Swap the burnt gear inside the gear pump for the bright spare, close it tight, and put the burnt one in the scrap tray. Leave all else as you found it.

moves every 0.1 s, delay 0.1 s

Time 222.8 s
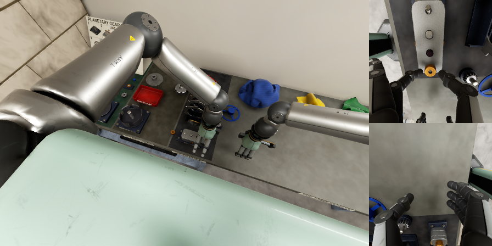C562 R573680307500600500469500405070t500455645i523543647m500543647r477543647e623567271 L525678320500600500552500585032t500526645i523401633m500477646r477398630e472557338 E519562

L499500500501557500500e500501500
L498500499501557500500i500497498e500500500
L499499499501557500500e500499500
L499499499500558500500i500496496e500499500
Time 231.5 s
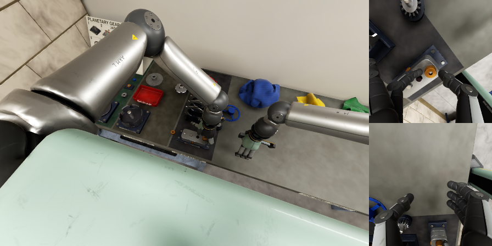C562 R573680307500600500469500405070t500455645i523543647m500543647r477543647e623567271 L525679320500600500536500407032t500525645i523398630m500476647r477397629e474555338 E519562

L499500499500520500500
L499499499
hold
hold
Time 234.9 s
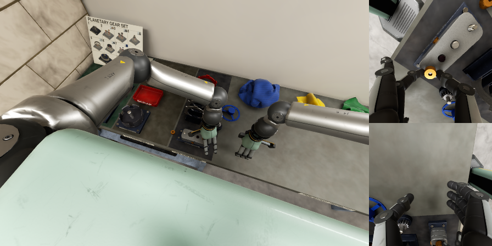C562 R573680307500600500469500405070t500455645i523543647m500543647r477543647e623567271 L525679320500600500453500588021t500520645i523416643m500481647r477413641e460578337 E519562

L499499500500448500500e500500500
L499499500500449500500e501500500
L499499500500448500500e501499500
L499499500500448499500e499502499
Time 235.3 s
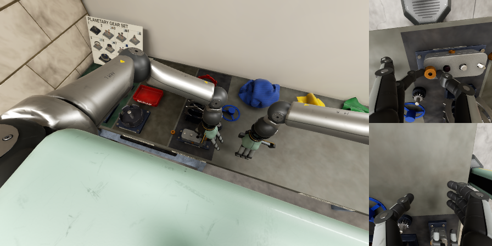C562 R573680307500600500469500405070t500455645i523543647m500543647r477543647e623567271 L525679320500600500405500530021t500520645i523416643m500481647r477413641e461578337 E519562

L499499500500448499500e500499500
L499499500499448499500e500501500
L499499500499453500500e502497501
L499499500500463500500
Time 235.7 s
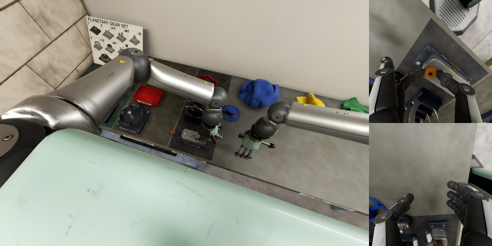C562 R573680307500600500469500405070t500455645i523543647m500543647r477543647e623567271 L525679320500600500407500464021t500520645i523416643m500482646r477413641e460578337 E519562

L499499500500475500500e501500500
hold
hold
hold
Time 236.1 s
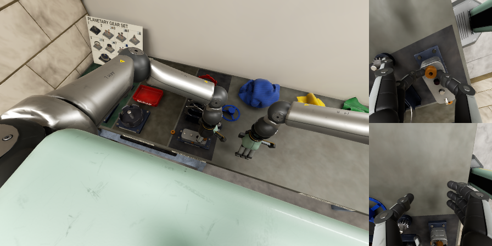C562 R573680307500600500469500405070t500455645i523543647m500543647r477543647e623567271 L525679320500600500427500431021t500521645i523416643m500482646r477413641e460578337 E519562

L499499499t500496499i500498499m500505499
L499499499501503500500t500501500i500499500m500501500
L499498499501508500500m500499500
L499497500500515500500t500501500
L499497499500529500500t500501500i500501500m500499500
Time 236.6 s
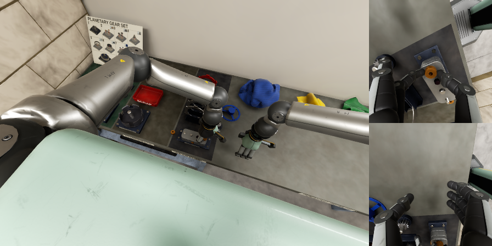C562 R573680307500600500469500405070t500455645i523543647m500543647r477543647e623567271 L525679320500600501422500438024t500522645i523415643m500481647r477413641e461577337 E519562

L499496499500541500500i500499500m500499500r500499499
L499496499500550500500t500503500i500498499m500496500r500497498e506484503
L499497499500554500500r500496498e508481503
L499498499500557500500i500492494r500493495
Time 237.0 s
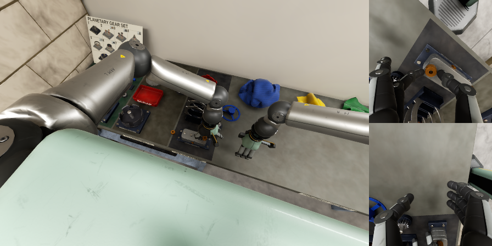C562 R573680307500600500469500405070t500455645i523543647m500543647r477543647e623567271 L525678320500600500401500486026t500523645i523414642m500479647r477412641e462573338 E519562

L499499499500557500500i500489492r500493494
L498499499501557500500i500491494r500495496e510482501
L498499499501557500500r500494496
L499499499501558501500i500495496r500489491
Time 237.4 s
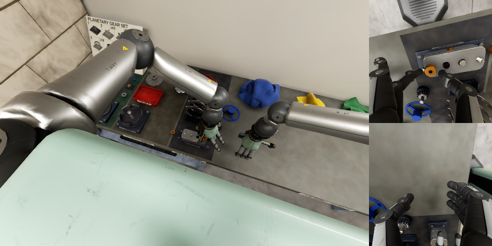C562 R573680307500600500469500405070t500455645i523543647m500543647r477543647e623567271 L525678320500600500424500565031t500526645i523406637m500477647r477408638e466565339 E519562

L499499499500557501500i500493494r500491492e514483498
L499499499500558500500
L499499500500557500500r500497497e509489498
L499500499500558500500i500498498e507492498
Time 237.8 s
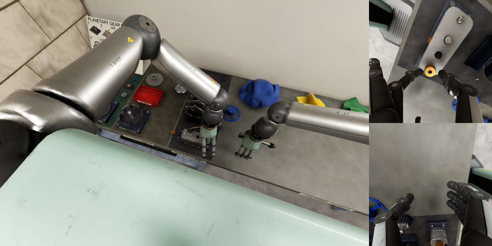C562 R573680307500600500469500405070t500455645i523543647m500543647r477543647e623567271 L525678320500600500500500600032t500526645i523400631m500477647r477399631e471557339 E519562

L499500499501557500500e503499499
L499499499501556500500e500503500
L499499499500557500500e500502500
L499499500500558500500e500501500
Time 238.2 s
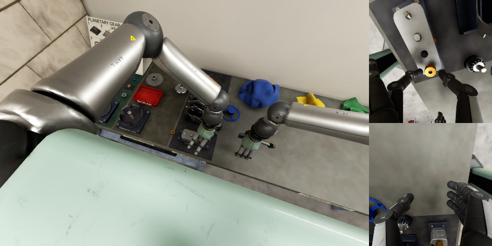C562 R573680307500600500469500405070t500455645i523543647m500543647r477543647e623567271 L525678320500600500582500557032t500526645i523398629m500477647r477398629e473556338 E519562

L499499500501558500500e500500500
L498499499501557500500e500501500
L499499499500557500500e499503500
L499500499500557500500
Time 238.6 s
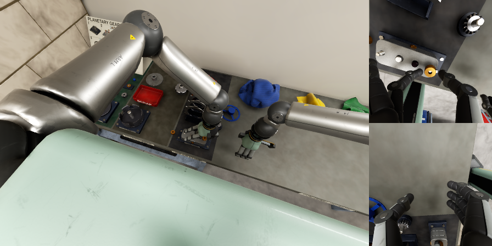C562 R573680307500600500469500405070t500455645i523543647m500543647r477543647e623567271 L525677320500600501599500485032t500526645i523398629m500477647r477398629e473556338 E519562

L499502499500558500500e503498499
L499502499501557500500e503500499
L498503499501556500500
L499502499500546500500
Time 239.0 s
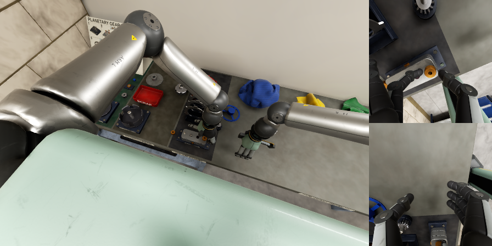C562 R573680307500600500469500405070t500455645i523543647m500543647r477543647e623567271 L525679320500600500544500410032t500526645i523398629m500477647r477398629e475554338 E519562

L499501499500535500500
L499500500500520500500
hold
hold
